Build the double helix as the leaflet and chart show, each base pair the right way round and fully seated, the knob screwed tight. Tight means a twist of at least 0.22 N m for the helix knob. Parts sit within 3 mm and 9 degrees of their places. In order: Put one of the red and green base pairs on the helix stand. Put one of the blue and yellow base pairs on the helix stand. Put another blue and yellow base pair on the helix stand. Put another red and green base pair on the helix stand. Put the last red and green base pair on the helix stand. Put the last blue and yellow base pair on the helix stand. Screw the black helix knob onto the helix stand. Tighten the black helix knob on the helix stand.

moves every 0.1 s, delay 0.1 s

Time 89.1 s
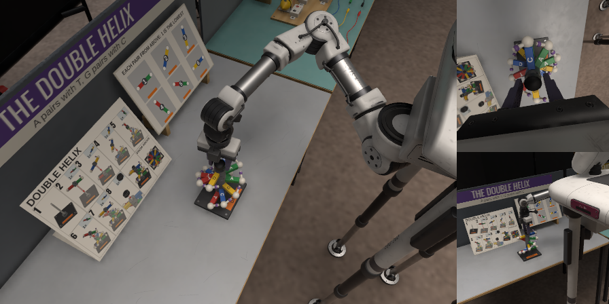C556 R494714379500600500597500474042e562642439

R500501499500444500500
R500501500501442500500
R500500500500442500500
R500499500500442500500e498520506
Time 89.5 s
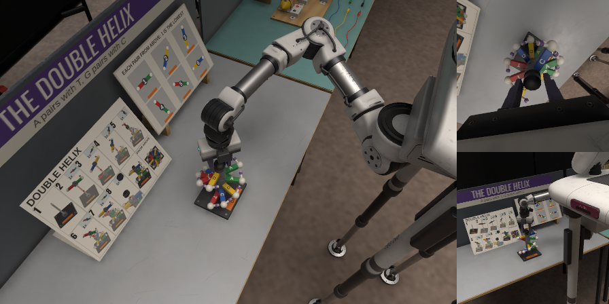C556 R495714379500600500591500541042e561647441

R500500500500442500500
R500500500500441501500
R500500500500441501500
R500499500500442500500
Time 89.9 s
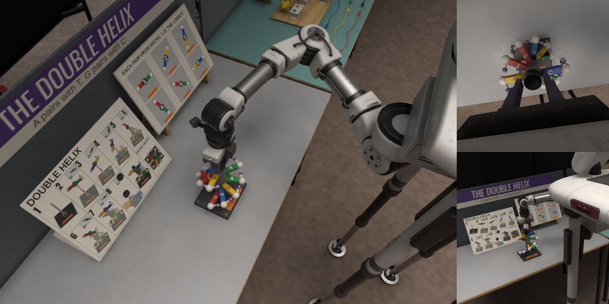C556 R495714379500600500533500594042e560654443

R500500500501442500500
R500500500501442500500
R500500500500442500500
R499500500500442500500
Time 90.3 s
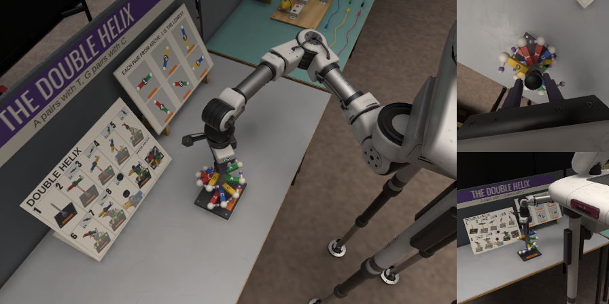C556 R495714379500600500446500584042e559660443

R500500500500442500500
R500500500500441500500
R500500500500441500500
R500500500500442500500
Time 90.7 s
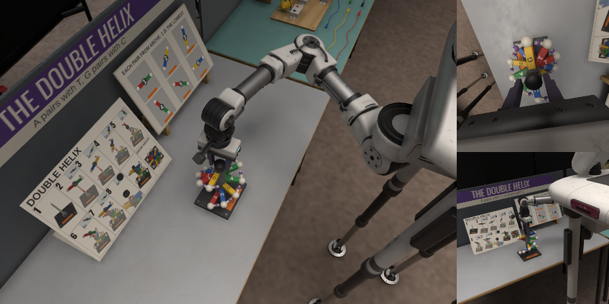C556 R495714379500600500404500529042e558663444

R500500500500442500500e497513500
R500500501501442501500
R500500500500442501500
R500500500501442500500
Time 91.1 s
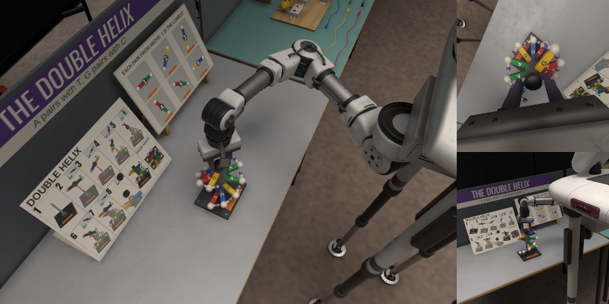C556 R495714379499600500418499443042e558668444

R500500500501442500500
R500500500501442500500
R500500500500442500500e502491500
R500500500500446500500
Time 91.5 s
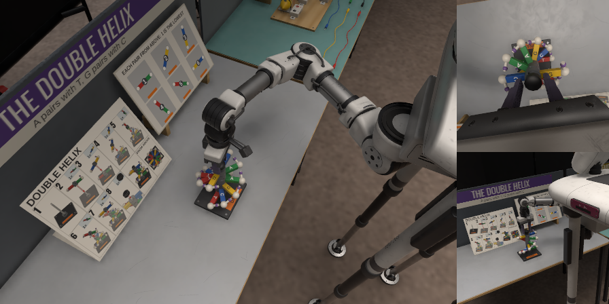C556 R495714379500600500484500401042e557669444

R500500501500466500500
hold
R500500500501498500500
R500500500501500500460
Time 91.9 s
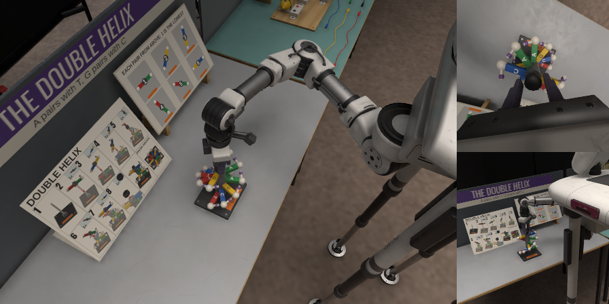C556 R495714379500600500514500401042e558668444

R500500500500500500460
R500500500500500500460
hold
R500500500500500500500
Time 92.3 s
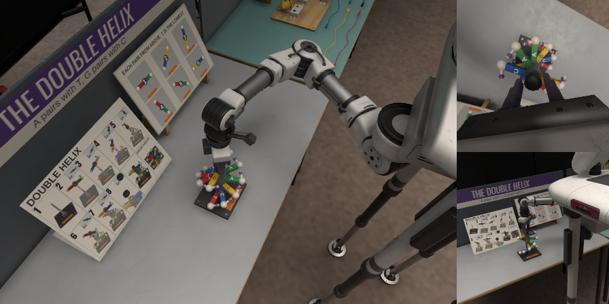C556 R495714379500600500515501401033e558667444

R500500500500500500467
R500500500500505500500
R500500500499525500500
R500500500499545500500
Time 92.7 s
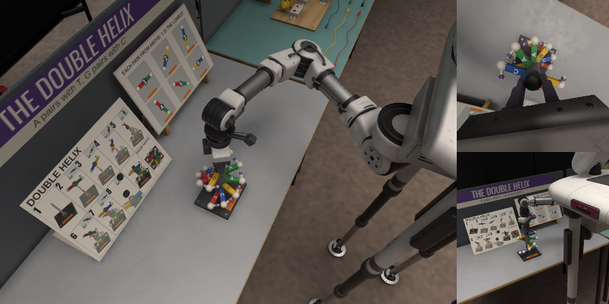C556 R495714379500600500510501400032e558667444

R500500500499556500500
R500500500499558500500
R500500500499559500500
R500500500499559500500
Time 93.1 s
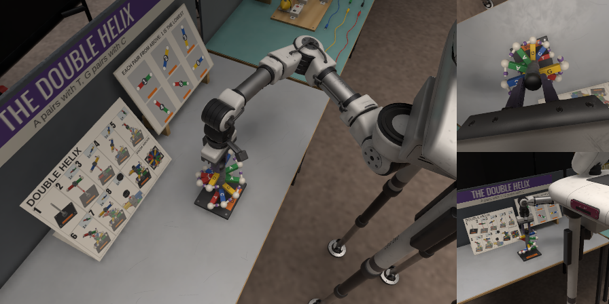C556 R495714379500600501439501421032e558664444

R500500500499558500500
R500500501499558500500
R501500501499558501500
R501500501500559500500
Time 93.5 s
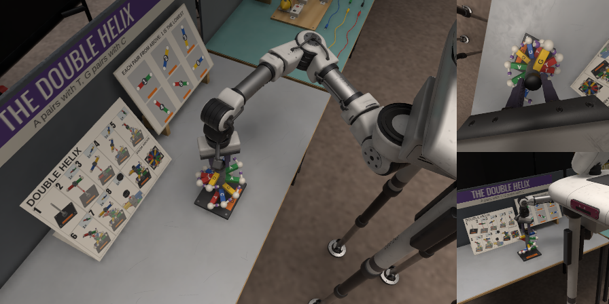C556 R494714379500600500401500490032e559659443

R501500501500559500500
R501501501500559500500e502490499
R502501500500558500500
R502501500500558500500
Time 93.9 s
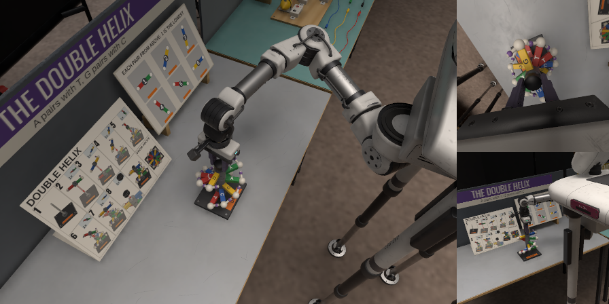C556 R494714379500600500424500565032e560654443

R502501500500558499500
R502501500500558499500
R502501500499558499500
R503501500499558499500e503491498
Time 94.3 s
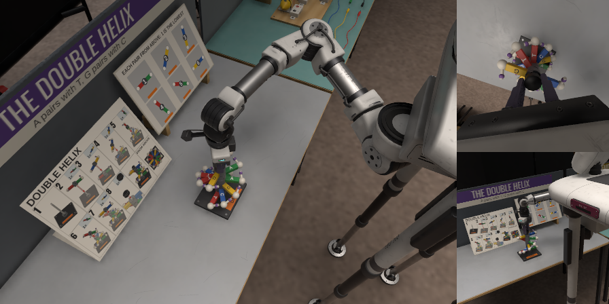C556 R494714379499600501494499600032e560649441

R503501499499559499500e501501501
R503501499499559499500
R502501499499558500500e501499500
R502501499499558500500e501505502
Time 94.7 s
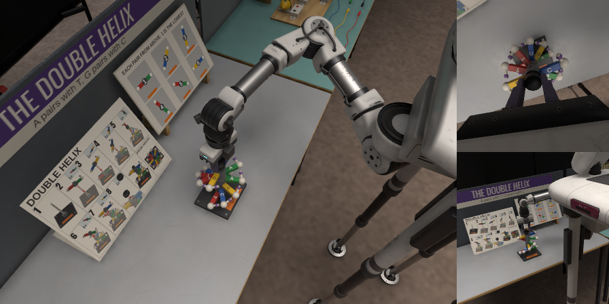C556 R494714379500600501568500573032e561646441

R502501499499558500500
R502501498499558500500
R502501498499558500500e503486496
R502501498499553500500
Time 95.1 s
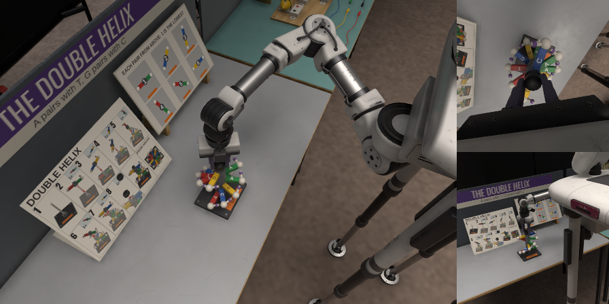C556 R494714379500600501600500492032e561643439

R502501498499534500500
hold
hold
R500500500500500500500
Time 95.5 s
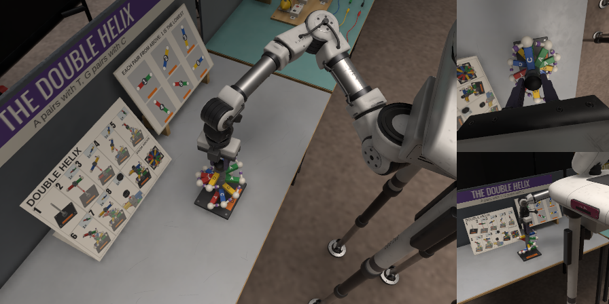C556 R494714379500600501593500462032e562641439

hold
hold
hold
hold
R500500500500500500510
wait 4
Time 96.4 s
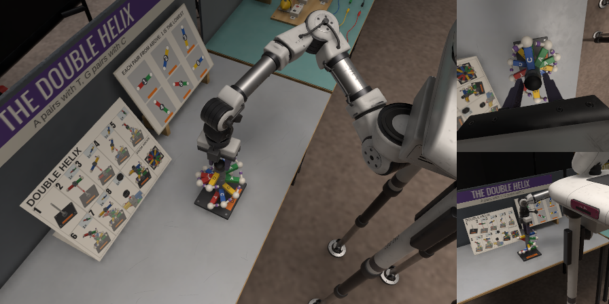C556 R494714379500600501592500462042e562641439

hold
R500500499500489500500e498515506
R501500499500468500500e496528510
R501501499500451500500
R500501500500443500500
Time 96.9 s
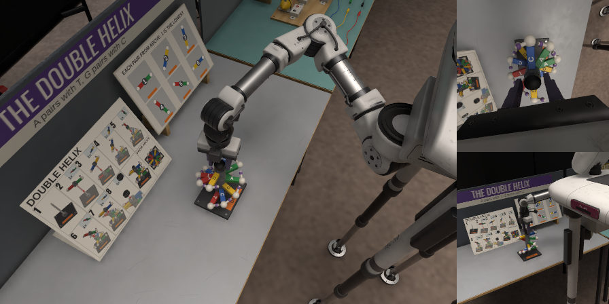C556 R494714379500600500598500479042e561646441

R500500500500442500500
R499500500500442500500
R500500500500442501500
R500501499500441500500
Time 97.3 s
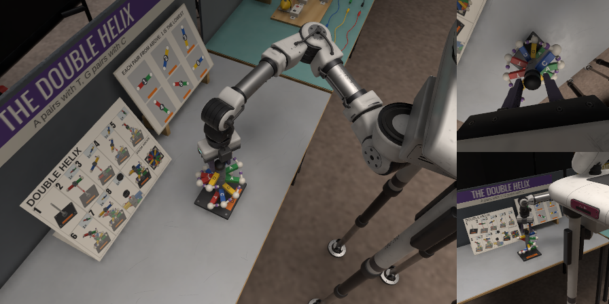C556 R495714379500600500584500555042e560653442

R500500500500441500500e499507501
R500500500500442500500
R500500500500442501500
R500500500500442501500
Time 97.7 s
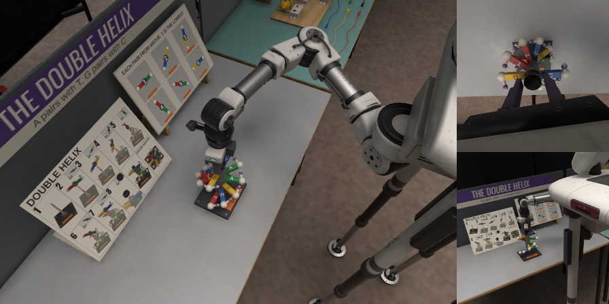C556 R495714379500600500518500598042e560656443

R500500500501442500500
R500500500501442500500
R500500500501442500500
R500500500500442500500
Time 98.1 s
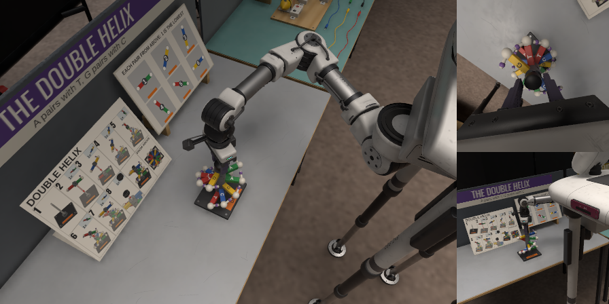C556 R495714379500600500434499575042e559661444

R500500500500442500500e498513501
R500500500500441500500
R500500500500441500500
R500500500501442500500
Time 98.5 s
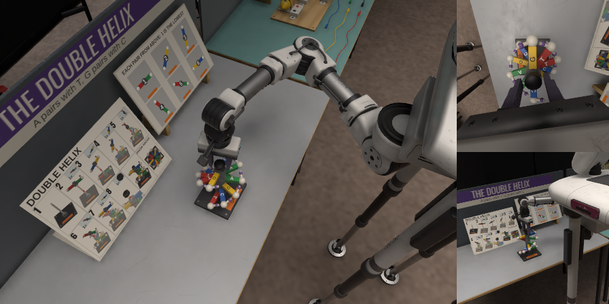C556 R495714379500600500401500514042e558665444

R500500500501442500500
R500500500500442500500
R500500501500442500500
R500500501500442500500
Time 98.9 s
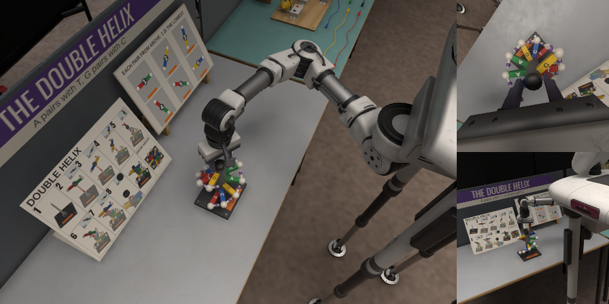C556 R495714379500600500428500431042e558669444

R500500500501442500500
R500500499501442500500e498502499
R500500500501452500500
R500500500500472500500
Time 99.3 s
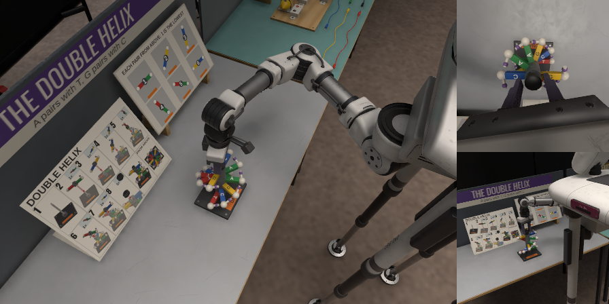C556 R495714379500600500490500401042e557670444

hold
hold
R500500500500501500460
R500500500500501500460
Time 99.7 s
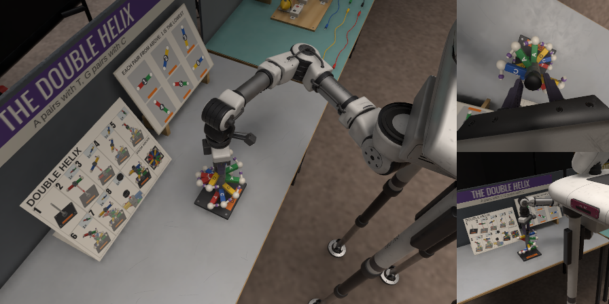C556 R495714379500600500514500401042e557670444

R500500500500500500460
hold
R500500500500500500490
R500500500500500500490
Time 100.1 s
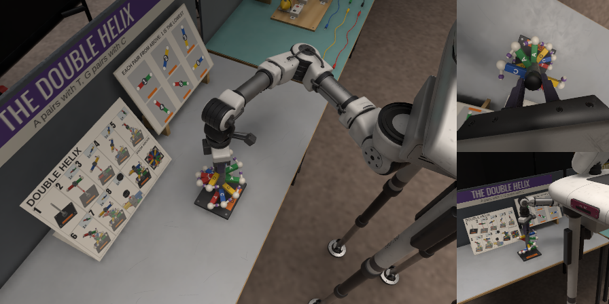C556 R495714379500600500514500401033e557670444

R500500500500510500490
R500500500500530500500
R500500500500548500500
R500500500500556500500
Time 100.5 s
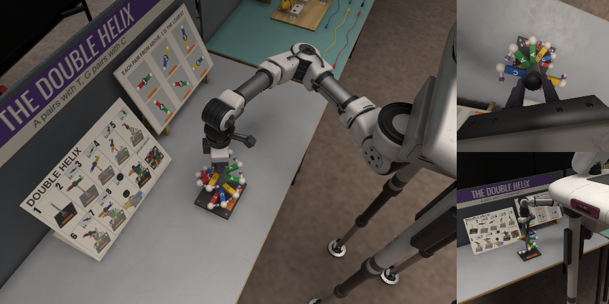C556 R495714379500600500497500400033e557670444

R500500500499557500500
R500500501499557500500
R500500501499556500500
R500500501500556500500
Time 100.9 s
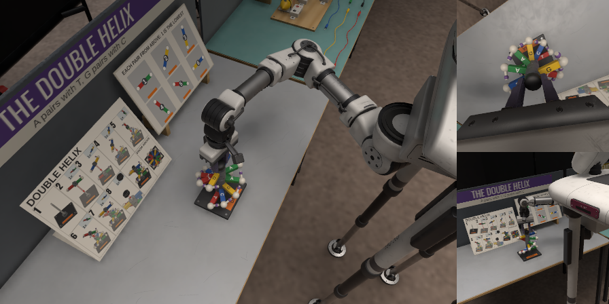C556 R495714379500600500422500438033e558665444

R500500501500557500500
R500500501500557500500
R501500501500557500500
R501500501500557500500
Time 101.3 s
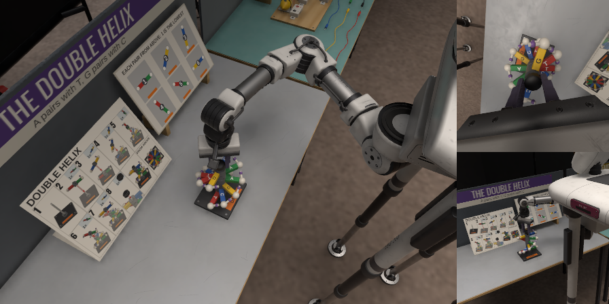C556 R494714379500600500401500511033e558661443

R501501501500557500500
R501501501500556500500
R501501501500556500500e502492499
R501501501500557500500
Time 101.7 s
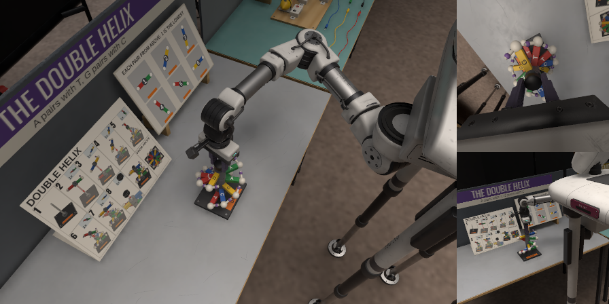C556 R494714379499600500430500571033e559658443

R502501500500557499500
R502501500500557499500
R502501500499557499500
R502501500499557499500
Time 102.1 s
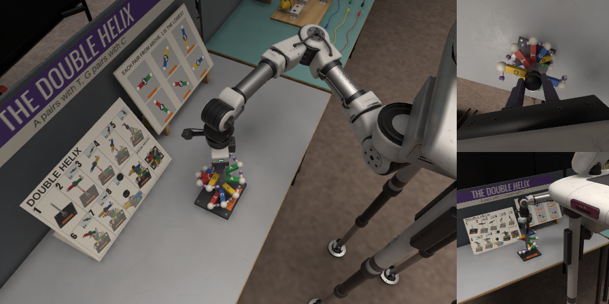C556 R494714379499600501500499600033e560653442

R501501500500557499500
R500501500500558500500
R500501500500558500500e502490497
R500501500500558500500e500502501
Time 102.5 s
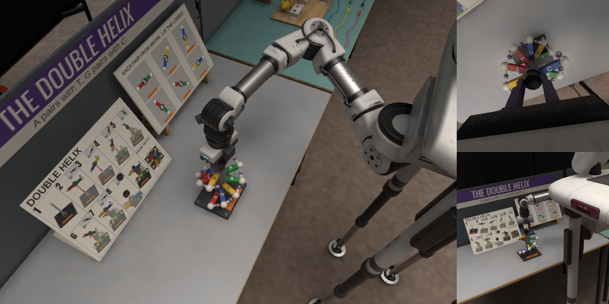C556 R494714379500600500570500571033e561647441

R500501501500550499500
R500501501500535500500
R501500501500522500500
R501500501500515500500
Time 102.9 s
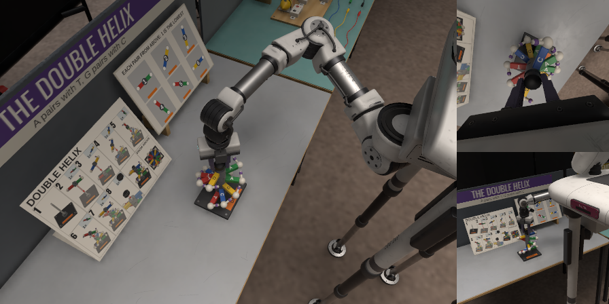C556 R494714379500600500599500514033e561646440

R501500501500513500500
R501500501500513500500e501500500
R501500500500515500500
R501500500500519499500
